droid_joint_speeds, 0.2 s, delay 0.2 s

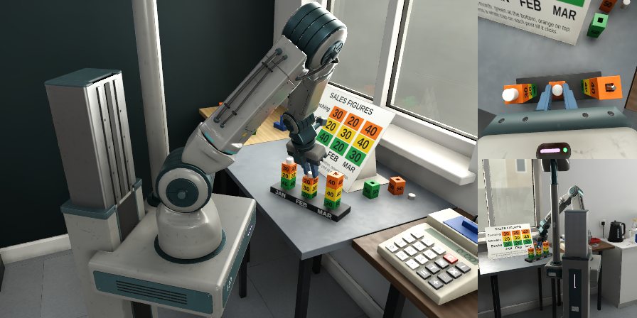R joints -13 38 56 127 -88 28 -103, 303 418 870, 20 37 -91, 87 -49 -1, 21. Torso joints 482. Base. Camera 342 -651 1414, -22 87 -43, 97 25 0

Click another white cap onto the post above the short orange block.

[-0.01, 0.00, 0.00, 0.01, -0.02, 0.00, 0.03, 0.66, 0.000, 0.000, 0.000, 0.00]
